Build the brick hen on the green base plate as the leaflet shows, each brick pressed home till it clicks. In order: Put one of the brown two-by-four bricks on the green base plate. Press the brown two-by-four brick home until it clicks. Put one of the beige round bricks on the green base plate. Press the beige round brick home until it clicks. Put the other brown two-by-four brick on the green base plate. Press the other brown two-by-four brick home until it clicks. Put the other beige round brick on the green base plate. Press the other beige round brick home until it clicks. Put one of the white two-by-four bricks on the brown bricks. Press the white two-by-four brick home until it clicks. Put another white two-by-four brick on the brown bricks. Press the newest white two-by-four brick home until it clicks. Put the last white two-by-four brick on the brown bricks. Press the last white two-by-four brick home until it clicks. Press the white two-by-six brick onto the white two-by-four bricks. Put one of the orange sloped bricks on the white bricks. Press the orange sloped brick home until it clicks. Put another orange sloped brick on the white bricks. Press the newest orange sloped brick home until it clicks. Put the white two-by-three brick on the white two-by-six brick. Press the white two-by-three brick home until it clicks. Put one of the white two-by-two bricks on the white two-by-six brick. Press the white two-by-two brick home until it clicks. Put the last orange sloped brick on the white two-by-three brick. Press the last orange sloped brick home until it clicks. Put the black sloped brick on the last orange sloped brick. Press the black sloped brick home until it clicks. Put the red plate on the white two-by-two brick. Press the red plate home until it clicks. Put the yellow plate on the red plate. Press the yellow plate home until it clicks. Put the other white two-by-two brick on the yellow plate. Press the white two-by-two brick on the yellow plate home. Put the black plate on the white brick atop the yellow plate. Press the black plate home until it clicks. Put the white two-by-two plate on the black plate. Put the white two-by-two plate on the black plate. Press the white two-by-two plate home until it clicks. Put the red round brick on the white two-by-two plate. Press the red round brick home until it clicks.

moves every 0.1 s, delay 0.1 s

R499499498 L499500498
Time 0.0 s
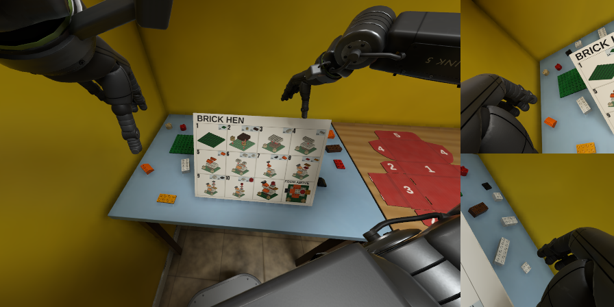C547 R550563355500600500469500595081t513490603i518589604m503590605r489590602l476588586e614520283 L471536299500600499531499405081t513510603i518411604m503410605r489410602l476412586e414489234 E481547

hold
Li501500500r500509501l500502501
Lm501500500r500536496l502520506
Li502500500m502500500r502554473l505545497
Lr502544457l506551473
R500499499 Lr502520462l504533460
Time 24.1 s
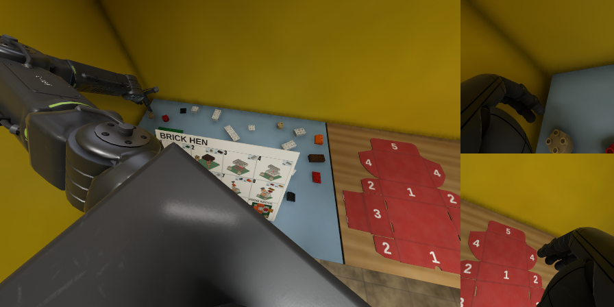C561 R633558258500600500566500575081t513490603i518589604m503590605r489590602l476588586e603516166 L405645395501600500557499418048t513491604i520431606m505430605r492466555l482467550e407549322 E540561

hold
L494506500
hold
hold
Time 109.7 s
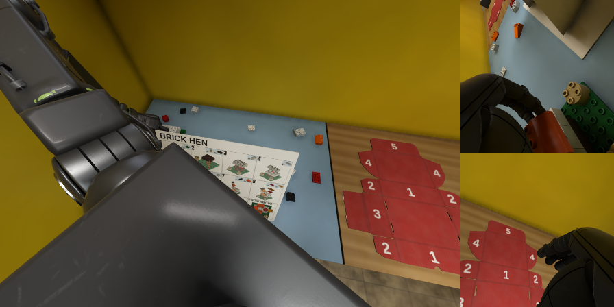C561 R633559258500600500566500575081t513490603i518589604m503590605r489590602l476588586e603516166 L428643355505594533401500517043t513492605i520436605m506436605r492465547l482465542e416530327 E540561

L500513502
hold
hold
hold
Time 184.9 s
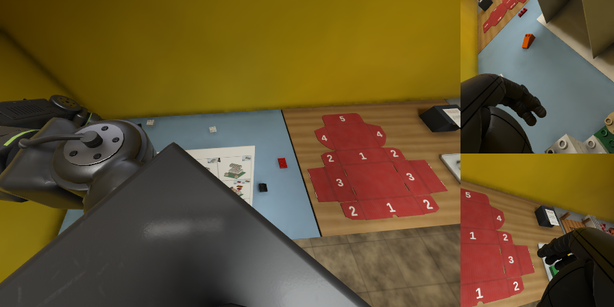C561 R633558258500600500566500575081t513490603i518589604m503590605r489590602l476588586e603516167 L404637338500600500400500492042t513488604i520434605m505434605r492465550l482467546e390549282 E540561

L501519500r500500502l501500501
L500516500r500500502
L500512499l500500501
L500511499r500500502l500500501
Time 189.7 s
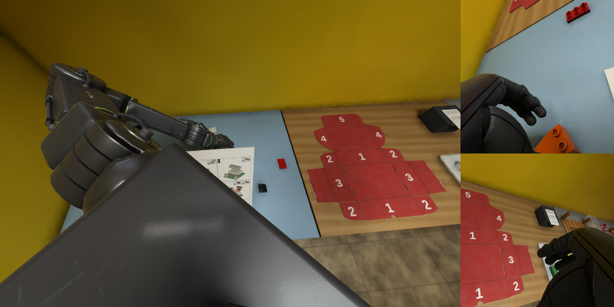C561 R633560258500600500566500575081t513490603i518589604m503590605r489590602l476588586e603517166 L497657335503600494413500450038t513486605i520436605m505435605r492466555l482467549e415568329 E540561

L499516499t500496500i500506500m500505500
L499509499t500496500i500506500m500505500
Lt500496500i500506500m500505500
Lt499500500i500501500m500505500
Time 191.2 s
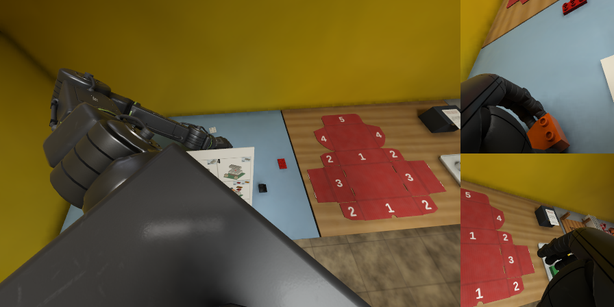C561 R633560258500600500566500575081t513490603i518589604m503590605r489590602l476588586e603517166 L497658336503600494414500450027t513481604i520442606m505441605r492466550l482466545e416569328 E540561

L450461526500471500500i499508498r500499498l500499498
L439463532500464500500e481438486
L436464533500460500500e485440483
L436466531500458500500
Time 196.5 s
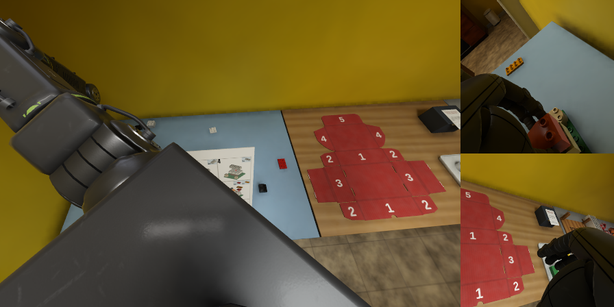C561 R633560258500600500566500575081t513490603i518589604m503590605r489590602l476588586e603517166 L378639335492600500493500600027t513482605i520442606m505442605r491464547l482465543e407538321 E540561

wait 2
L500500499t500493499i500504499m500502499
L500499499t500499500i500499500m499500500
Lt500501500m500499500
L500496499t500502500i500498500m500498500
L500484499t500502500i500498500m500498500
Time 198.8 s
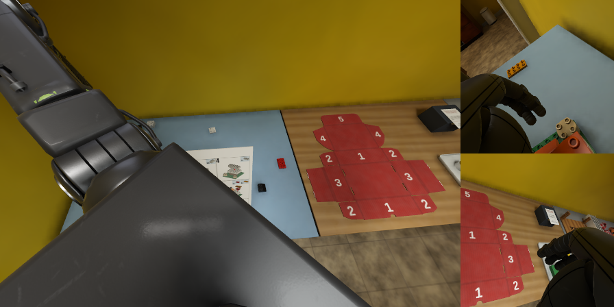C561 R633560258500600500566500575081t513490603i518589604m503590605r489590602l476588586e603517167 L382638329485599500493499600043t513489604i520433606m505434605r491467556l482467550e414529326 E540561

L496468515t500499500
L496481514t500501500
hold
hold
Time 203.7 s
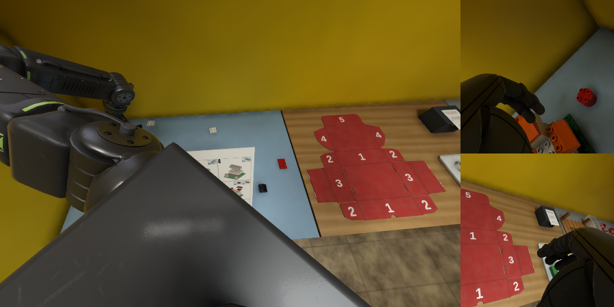C561 R633560258500600500566500575081t513490603i518589604m503590605r489590602l476588586e604517166 L401629352499600492600501498048t513491604i520431605m505431605r491467556l482467550e401531309 E540561

L574505511503549498500
L574505511503550498500
L574506511503550497500
L574506511503550497500
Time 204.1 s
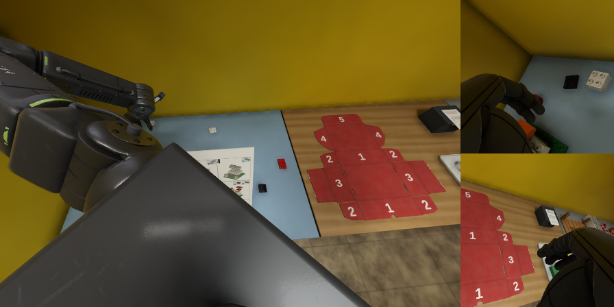C561 R633560258500600500566500575081t513490603i518589604m503590605r489590602l476588586e603517166 L423631355497600496585500448048t513491604i520431605m505431605r491467556l482467550e403534314 E540561

L574505511503550497500
L574505509502550497500
L574505508502550497500
L574506505501550497500
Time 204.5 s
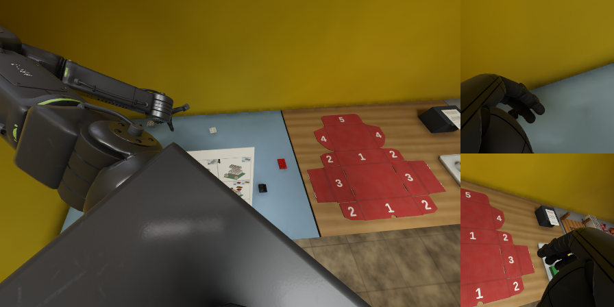C561 R633560258500600500566500575081t513490603i518589604m503590605r489590602l476588586e603517166 L447633359499600499546500411048t513491604i520431605m505431605r491467556l482467550e405540319 E540561

L575507503501550497500
L575507500501550498500
L576507497501550498500
L577507495500550498500
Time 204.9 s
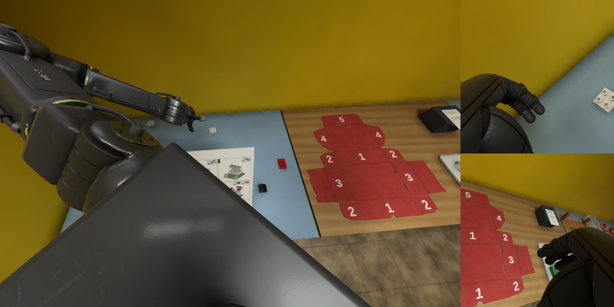C561 R633560258500600500566500575081t513490603i518589604m503590605r489590602l476588586e603517166 L470635359501600499494499400048t513491604i520431605m505431605r491467556l482467550e409548324 E540561

L578508491500550499500
L579508488500550499500
L579508484501550499500
L576508481501551500500
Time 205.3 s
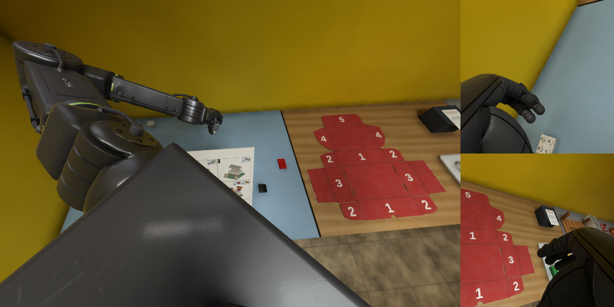C561 R633560258500600500566500575081t513490603i518589604m503590605r489590602l476588586e603517166 L492638357501600498449499414048t513491604i520431605m505431605r491467556l482467550e413557329 E540561

L571508477501551500500
L564508473501551499500e539527521
L556508470501550499500
L549508467501550499500
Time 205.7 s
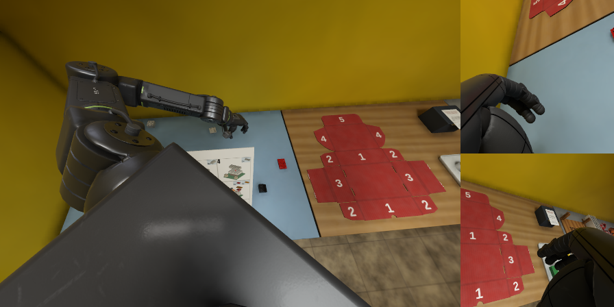C561 R633560258500600500566500575081t513490603i518589604m503590605r489590602l476588586e603517166 L514641350499600498411499454048t513491604i520431605m505431605r491467556l482467550e424569335 E540561

L541508464501550499500
L534507461501550499500
L527507457500550499500
L521507455500550499500
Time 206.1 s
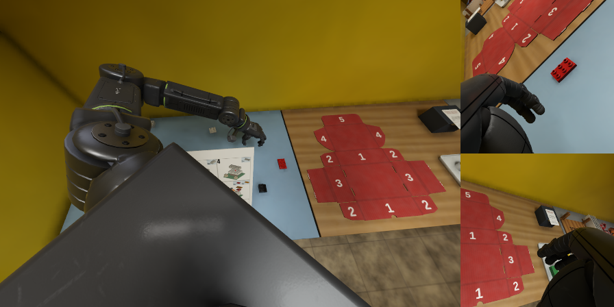C561 R633560258500600500566500575081t513490603i518589604m503590605r489590602l476588586e603517166 L529644337499600500401499513048t513491604i520431605m505431605r491467556l482467550e439574341 E540561

L515507452500550499500
L510507450500550499500
L507507449500550500500
L505508448500550500500
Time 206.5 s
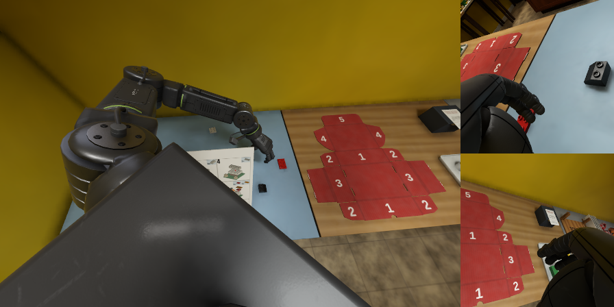C561 R633560258500600500566500575081t513490603i518589604m503590605r489590602l476588586e603517166 L534646324500600500417499556048t513491604i520431605m505431605r491467556l482467550e447577343 E540561

L505508448499550500500
L504508449499549500500e548514500
L504506454499545500500
L503505462500537500500
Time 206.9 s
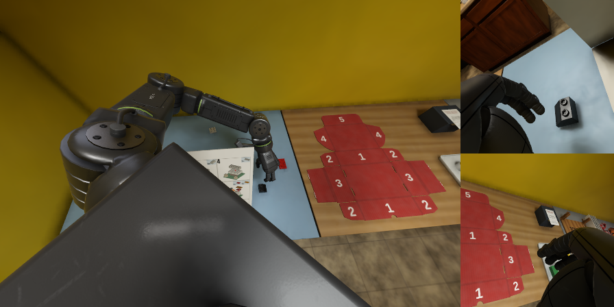C561 R633560258500600500566500575081t513490603i518589604m503590605r489590602l476588586e603517166 L535649308500600500459500591048t513491604i520431605m505431605r491467556l482467550e459582343 E540561

L501503475500525500500
hold
L499500495
hold
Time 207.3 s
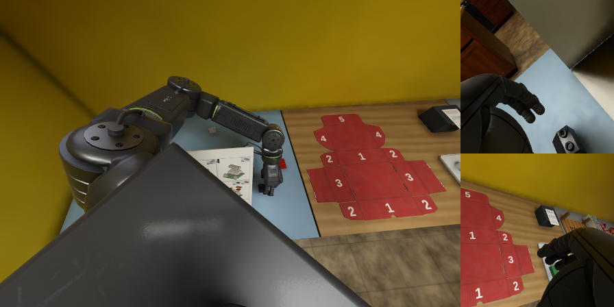C561 R633560258500600500566500575081t513490603i518589604m503590605r489590602l476588586e603517166 L536650298500600500491500600048t513491604i520431605m505431605r491467556l482467550e470584343 E540561

hold
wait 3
L498500500
hold
hold
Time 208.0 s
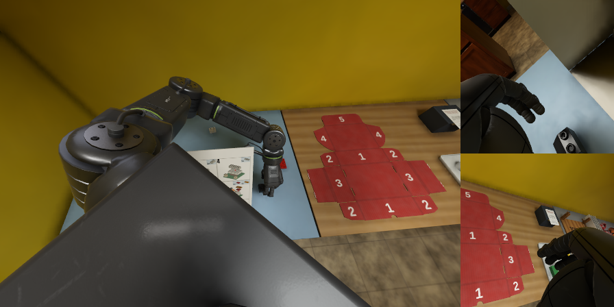C561 R633560258500600500566500575081t513490603i518589604m503590605r489590602l476588586e603517166 L536650298500600500492500600048t513491604i520431605m505431605r491467556l482467550e470584343 E540561

hold
L498510500t500496500i500503500m500502500
L498520500t500494500i500505500m500505500
L497527500500501500500i500505500
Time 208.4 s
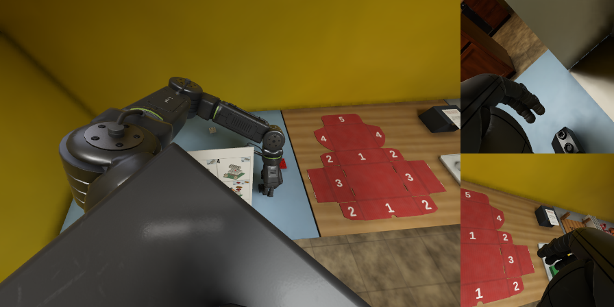C561 R633560258500600500566500575081t513490603i518589604m503590605r489590602l476588586e603517166 L536652298500600500492500600043t513488604i520433605m505433605r491467556l482467550e470586342 E540561

L497527500t500496500i500505500m500505500
L498522500t500496500i500505500m500505500
L498516500i500504500m500505500
L499509500t500496500i500504500m500505500
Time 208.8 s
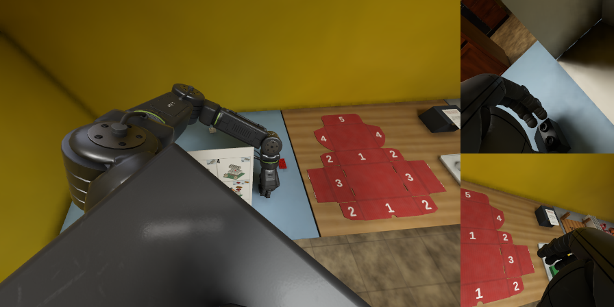C561 R633560258500600500566500575081t513490603i518589604m503590605r489590602l476588586e603517166 L536660298500600500492500600032t513483604i520439605m505439605r491467556l482467550e471589340 E540561

Lt500496500i500504500m500505500
Lt500501500i500504500m500499500
Lt500497500i499500500m500501500
Lt500492499i499502500m500503499r500499498l500500499
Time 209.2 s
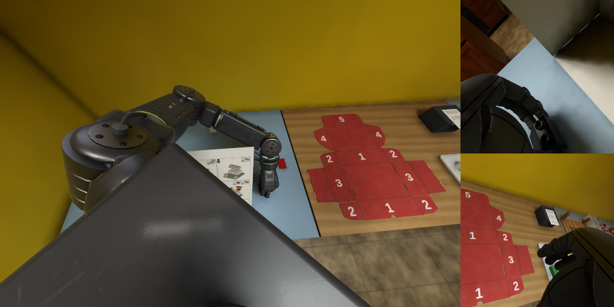C561 R633560258500600500566500575081t513490603i518589604m503590605r489590602l476588586e603517166 L536661298500600500492500600030t513483605i520441605m505441605r491467555l482467550e471590340 E540561

Lt501487497i499504499m500506498r500500497l501500498
hold
Lt501488497i500507498m500507498r500500498l501499498
L499498500r500500498l501500498
L499485500r500500498l500500498
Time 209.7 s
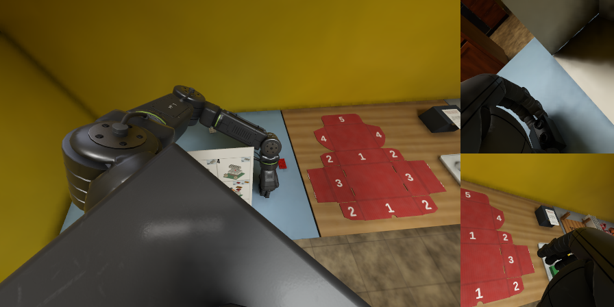C561 R633560258500600500566500575081t513490603i518589604m503590605r489590602l476588586e603517166 L536661298500600500492500600027t513481604i520441605m505441605r492466552l482467547e471590340 E540561

L499470503500498500500i499506499r500500498l500500498
L497455518500487499500e479475513
L495445535500474499500r500500498l500500498e463467515
L491440549500463499500e449461514
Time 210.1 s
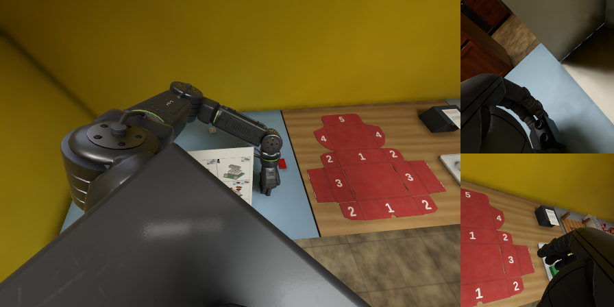C561 R633560258500600500566500575081t513490603i518589604m503590605r489590602l476588586e603517166 L535652301500600500486500599027t513481604i520442605m506442605r492466550l482467545e465583343 E540561

L486438555500458499500
L476439555500455499500r500499499l500499499
L467441552500454499500
L456445547500452499500
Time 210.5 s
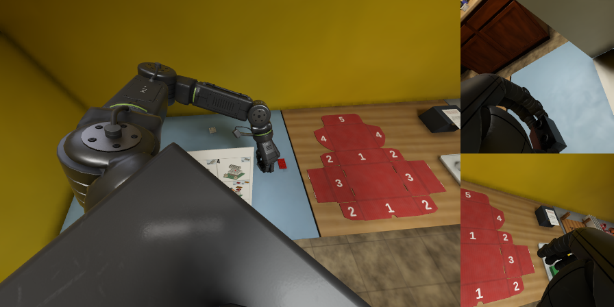C561 R633560258500600500566500575081t513490603i518589604m503590605r489590602l476588586e603517166 L531633318501600501445500583027t513481604i520442605m506442605r492466549l482466544e446571345 E540561

L449448543500452499500
L442451540500452500500r500499499l500499499
L437453538500452500500
L434454536500452500500
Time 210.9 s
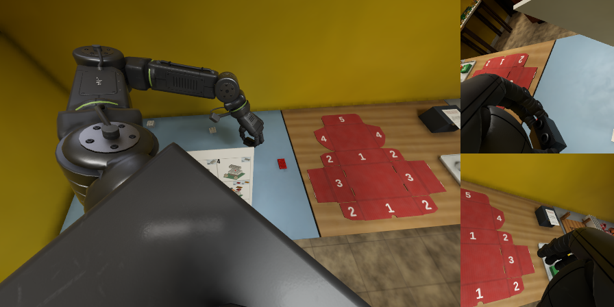C561 R633560258500600500566500575081t513490603i518589604m503590605r489590602l476588586e603517166 L516617332501600502411500545027t513481604i520442605m506442605r492465548l482465543e421557335 E540561

L432456535500453500500
L431458534500453500500e446463434
L430460533499453500500e455469432
L428464532499453500500e462475431
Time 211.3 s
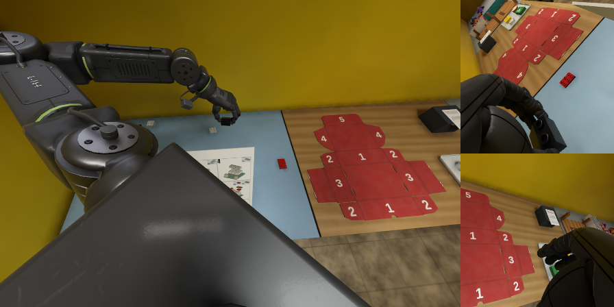C561 R633560258500600500566500575081t513490603i518589604m503590605r489590602l476588586e603517166 L498605342500600502400500501027t513481604i520442605m506442605r492465547l481465542e406547321 E540561

L425470531499454500500
L421480528500455500500
L418490525500457500500
L416501521500459500500
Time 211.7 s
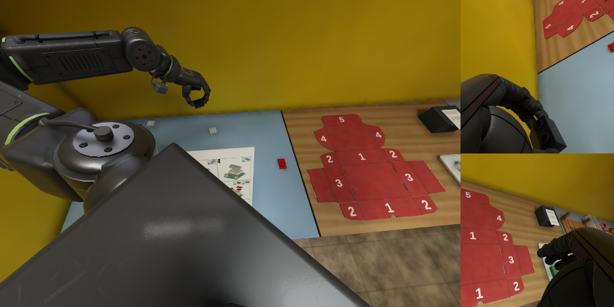C561 R633560258500600500566500575081t513490603i518589604m503590605r489590602l476588586e603517166 L472595354500600501415500448027t513481604i520442605m506442605r492465547l481465542e394538295 E540561

L416511518500462500500e493487452
L417522514500465500500e496493461
L419531511500469500500e497497469
L420538508499472500500e498501478
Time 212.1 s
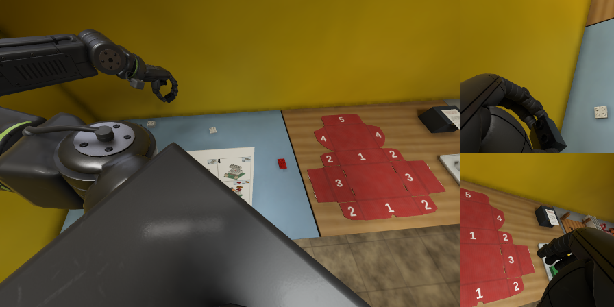C561 R633560258500600500566500575081t513490603i518589604m503590605r489590602l476588586e603517166 L447598360501600500443501418027t513481604i520442605m506442605r492465547l481465542e392535281 E540561

L422543505499475501500e498504485
L423546504499476501500e498508492
L425546503500477501500e498511497
L433542502500479501500e498512500
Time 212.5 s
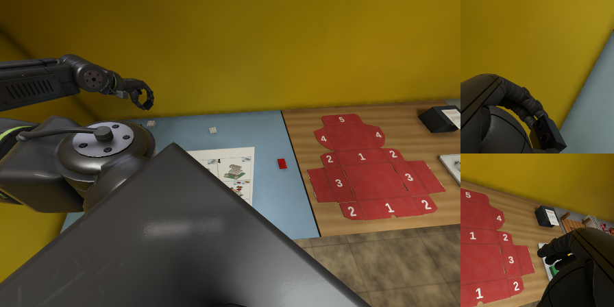C561 R633560258500600500566500575081t513490603i518589604m503590605r489590602l476588586e603517166 L426609362501600500465500406027t513481604i520442605m506442605r492465547l481465542e391536278 E540561

L445535502500483501500e498512503
L463523501500489501500
hold
L492505500
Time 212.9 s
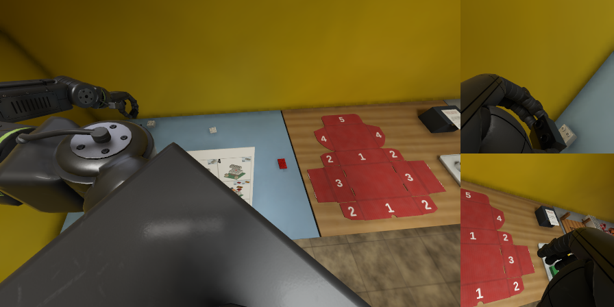C561 R633560258500600500566500575081t513490603i518589604m503590605r489590602l476588586e604517166 L407621363502600500485500401027t513481604i520442605m506442605r492465547l481465542e391540278 E540561

hold
hold
hold
hold
hold
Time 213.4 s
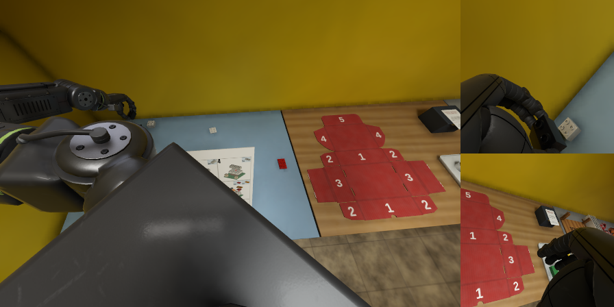C561 R633560258500600500566500575081t513490603i518589604m503590605r489590602l476588586e604517166 L405622364501600500486500401027t513481604i520442605m506442605r492465547l481465542e391540278 E540561

hold
hold
L501499499
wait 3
B500500501
B497500511
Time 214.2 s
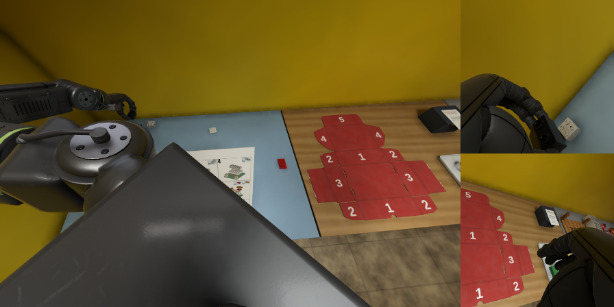C561 R633560258500600500566500575081t513490603i518589604m503590605r489590602l476588586e604517166 L406622364501600500486500401027t513481604i520442605m506442605r492465547l481465542e391540278 E540561

B493499528
B490499546
B488499556
B487499556
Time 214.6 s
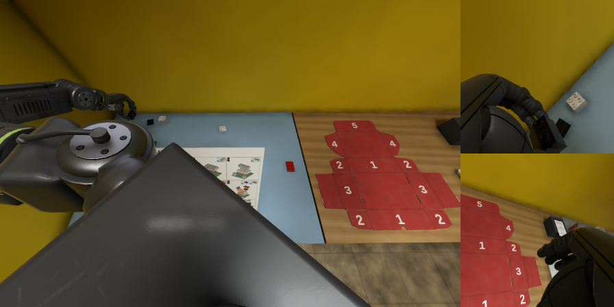C561 R633560258500600500566500575081t513490603i518589604m503590605r489590602l476588586e603517166 L405622363501600500486500401027t513481604i520442605m506442605r492465547l481465542e390540278 E540561

B489498547
B493499530
hold
hold
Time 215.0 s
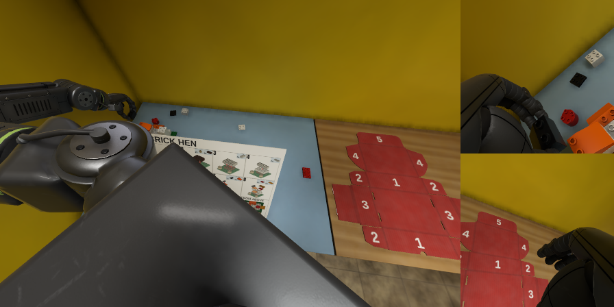C561 R633560258500600500566500575081t513490603i518589604m503590605r489590602l476588586e604517167 L406622364501600500486501401027t513481604i520442605m506442605r492465547l481465542e391540279 E540561

hold
hold
L499500499
hold
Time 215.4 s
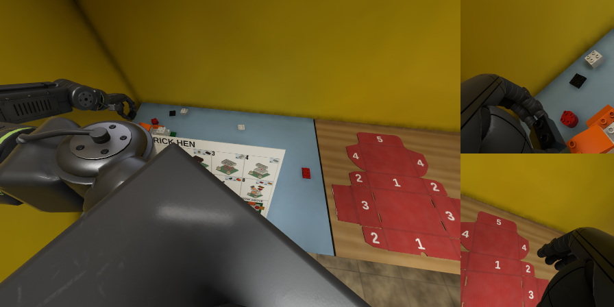C561 R633560258500600500566500575081t513490603i518589604m503590605r489590602l476588586e603517166 L405622363501600500486500401027t513481604i520442605m506442605r492465547l481465542e390540278 E540561

hold
hold
hold
L500514499
L499528499
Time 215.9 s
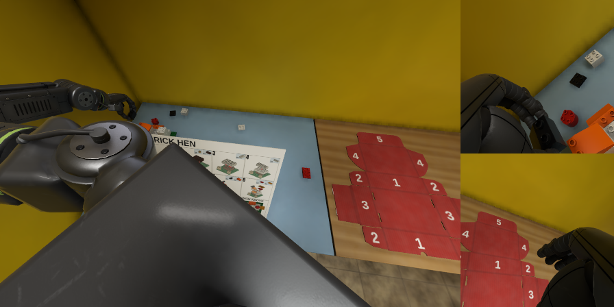C561 R633560258500600500566500575081t513490603i518589604m503590605r489590602l476588586e604517166 L405622364501600500486500401027t513481604i520442605m506442605r492465547l481465542e390540278 E540561

L499534499
L499529499
L500519499
hold
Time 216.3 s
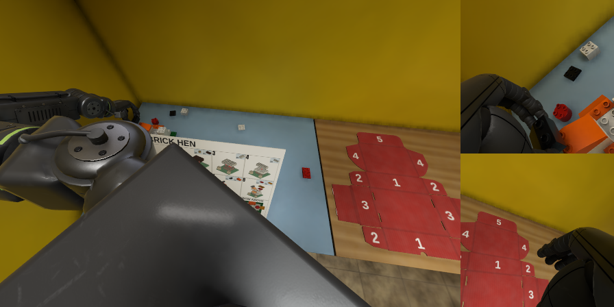C561 R633560258500600500566500575081t513490603i518589604m503590605r489590602l476588586e604517166 L405632363501600500486500401027t513481604i520442605m506442605r492465547l481465542e390545281 E540561

hold
hold
hold
hold
L500500500499500500500
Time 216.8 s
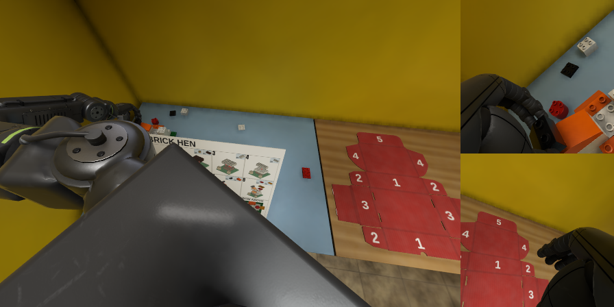C561 R633560258500600500566500575081t513490603i518589604m503590605r489590602l476588586e604517166 L405634363501600500486500401027t513481604i520442605m506442605r492465547l481465542e390545282 E540561

L501500501
hold
L501501500
L500503499
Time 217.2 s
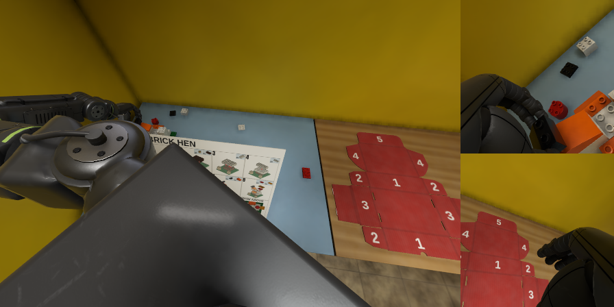C561 R633560258500600500566500575081t513490603i518589604m503590605r489590602l476588586e604517166 L406634364501600499486499401027t513481604i520442605m506442605r492465547l481465542e390545283 E540561

L500505499
L500505499
hold
hold
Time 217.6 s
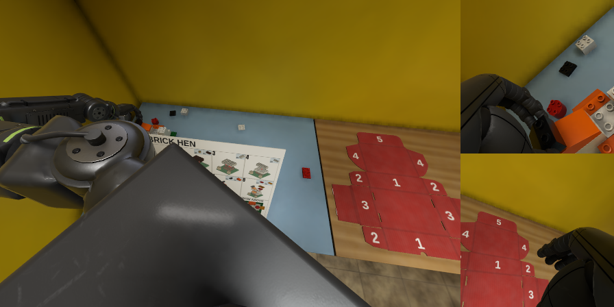C561 R633560258500600500566500575081t513490603i518589604m503590605r489590602l476588586e604517166 L406635364501600499486499401027t513481604i520442605m505442605r492465547l481465542e390546283 E540561

hold
hold
L500501499500501501500
hold
L500502500
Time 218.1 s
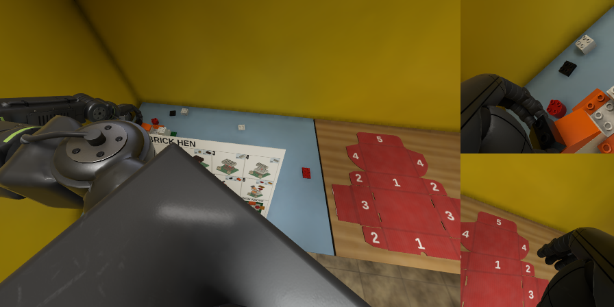C561 R633560258500600500566500575081t513490603i518589604m503590605r489590602l476588586e604517166 L406635364500600499486500401027t513481604i520442605m505442605r492465547l481465542e390546283 E540561

hold
hold
L500502499
hold
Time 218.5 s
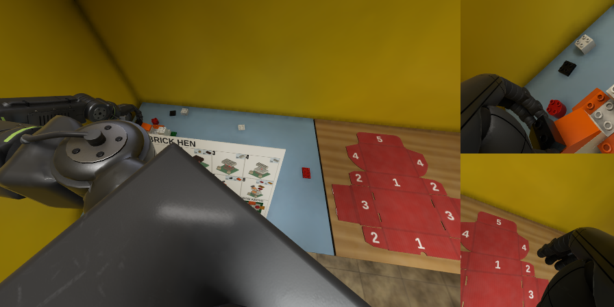C561 R633560258500600500566500575081t513490603i518589604m503590605r489590602l476588586e604517167 L406635364500600500486500401027t513481604i520442605m505442605r492465547l481465542e390546284 E540561

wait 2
L500501499t500494499i500503499m499503499
L500500499t500501500i500501500m500501500
L500499499i500499500m500499500
L499496499t500501500i500498500m501498500
L499484499t500502500i500497500m500497500e500492494
L500472500t500503500i500497500m500497500e500486490
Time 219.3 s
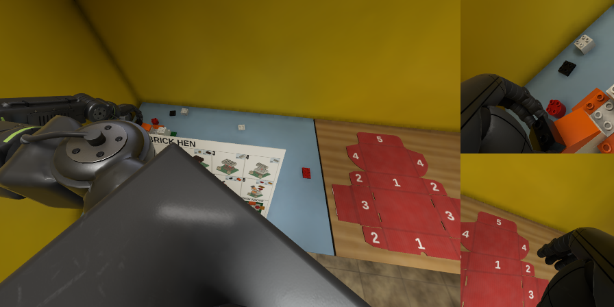C561 R633560258500600500566500575081t513490603i518589604m503590605r489590602l476588586e604517166 L406635363500600499486499401031t513483604i520440605m506440605r492465547l481465542e390545283 E540561

L501473502500500497500t500505500i500494500m500494500r500501503l500501503
L500483506499500494500t500503500
L499493509499500492500r500502504l501502505
L498499512499500490500r500501505l500500503e500511506
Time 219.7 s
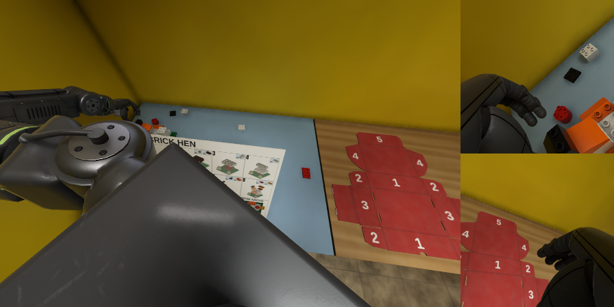C561 R633560258500600500566500575081t513490603i518589604m503590605r489590602l476588586e604517167 L406628364502600499486499401040t513487604i520435605m505435605r492466550l481466545e390543282 E540561

Re500502500 L499501515499500487500e499526502
L500502516499500485500l500500501
L501503513499500487500r500499502l501501502
L502507507l501501502
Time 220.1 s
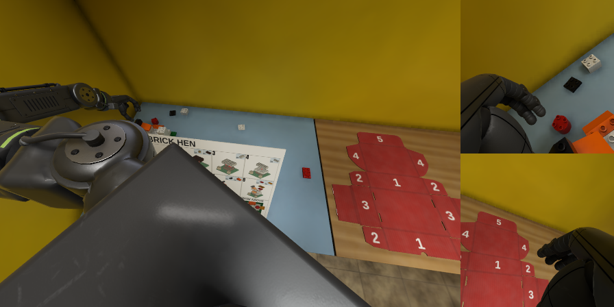C561 R633560258500600500566500575081t513490603i518589604m503590605r489590602l476588586e604517166 L406628368515599497486499401042t513488604i520433605m506434605r492467554l481466548e390548282 E540561

L504511502
L504515500
L504513499
L502510499
